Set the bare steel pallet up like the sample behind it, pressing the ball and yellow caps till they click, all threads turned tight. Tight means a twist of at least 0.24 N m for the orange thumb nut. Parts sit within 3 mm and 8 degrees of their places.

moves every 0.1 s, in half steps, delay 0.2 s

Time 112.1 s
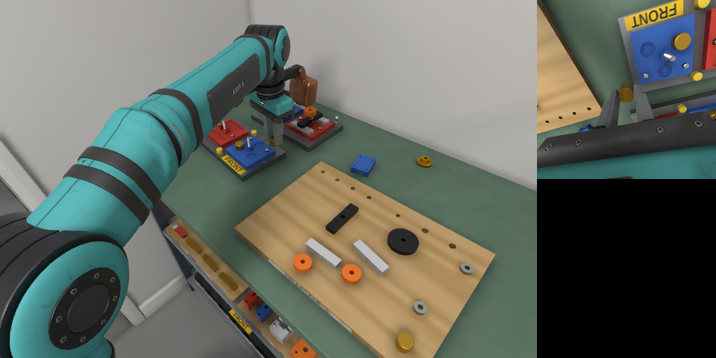C543 R491619417500600499439501579024

R468540538
R484526516
hold
hold
hold
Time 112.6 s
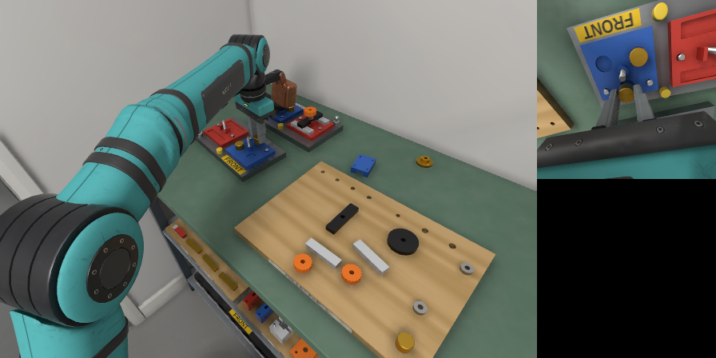C543 R483628428500600500438500579024

hold
hold
R501498497
R502496496
hold
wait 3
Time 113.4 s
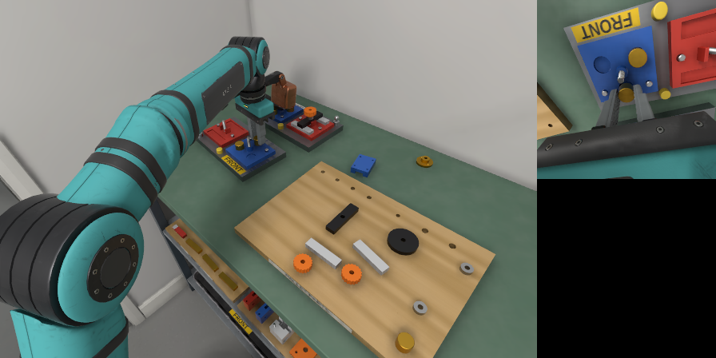C543 R483628427500600500438500578024

R501500497
R501504497
R501510497
R499512498
R499508498
hold
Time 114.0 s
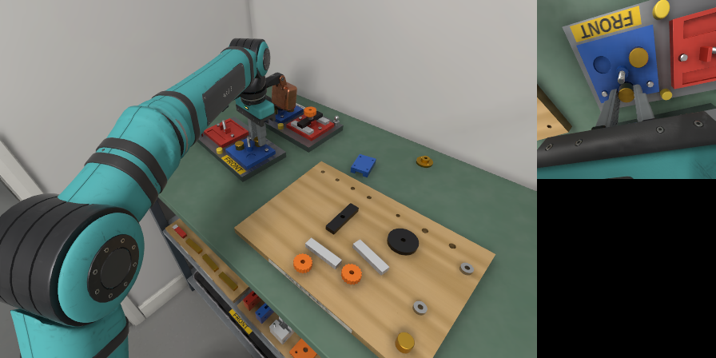C543 R483630427500600500438500578024

hold
hold
R501498497502498499510
R501498497502498499508
hold
R498496497500500500500
